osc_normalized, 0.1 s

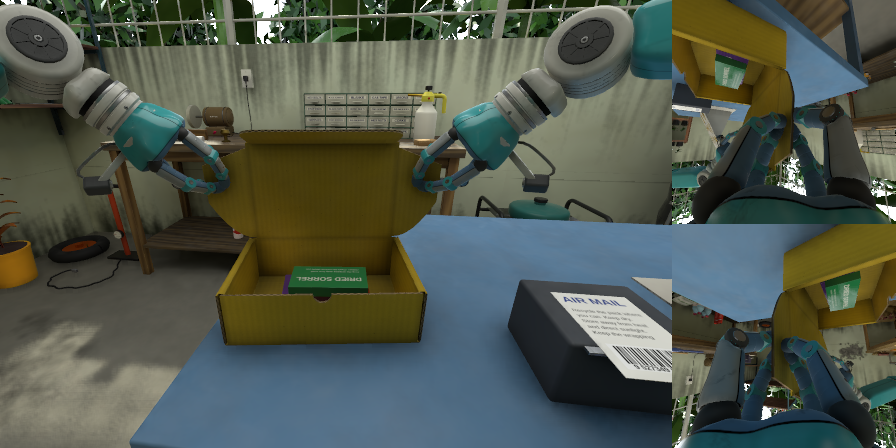R 595 -127 168, 34 62 -71, -40 77 49, 12, tips 0 -18 121, 4 0 122, 0 8 123, -10 0 122. L 589 169 168, 33 -63 -70, 36 77 -52, 12, tips 0 17 120, 4 0 123, 0 -8 123, -9 0 123. Base. Head 0 22. Camera 171 0 275, 93 0 -38, 0 -100 0

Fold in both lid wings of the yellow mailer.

[-0.067, -0.006, -0.001, -0.007, 0.010, -0.103, 1.00, 0.000, 0.000, 0.000, 0.000, 0.000, 0.000, 0.000, 0.000, 0.000, 0.000, 0.000, 0.000, -0.048, -0.024, 0.000, -0.012, 0.000, 0.103, 1.00, 0.000, 0.000, 0.000, 0.000, 0.000, 0.000, 0.000, 0.000, 0.000, 0.000, 0.000, 0.000, 0.000, 0.000, 0.000, 0.000, 0.000]
